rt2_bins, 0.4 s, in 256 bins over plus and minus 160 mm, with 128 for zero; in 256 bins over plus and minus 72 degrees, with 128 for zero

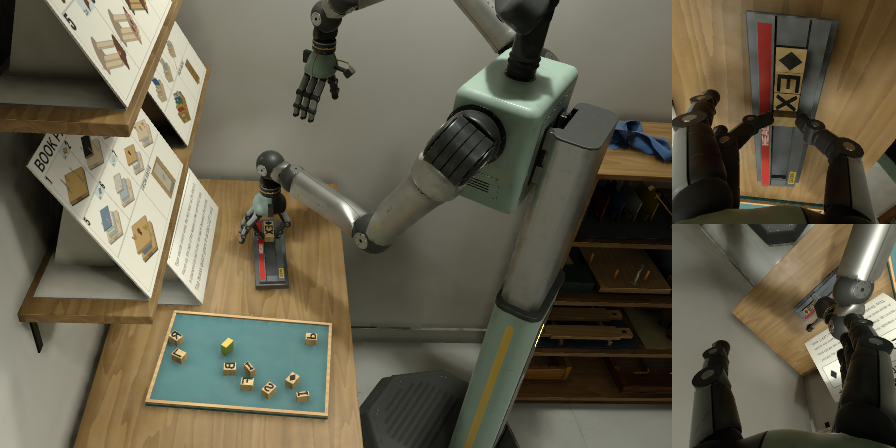R 546 1 425, 0 0 -100, 0 100 0, 126, tips 0 -75 145, 23 74 147, 0 74 147, -23 74 147. L 593 143 51, 0 -1 -100, -77 -64 1, 23, tips 0 22 144, 23 -78 145, 0 -18 146, -23 -77 145. Base. Camera -262 1307 1205, 38 -70 -61, -84 -54 9

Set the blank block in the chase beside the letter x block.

0 128 128 128 128 128 128 0 128 128 128 128 128 128 128 128 128 128 128 128 130 125 126 128 128 128 239 128 135 130 128 128 128 128 119 132 128 128 128 128 128 128
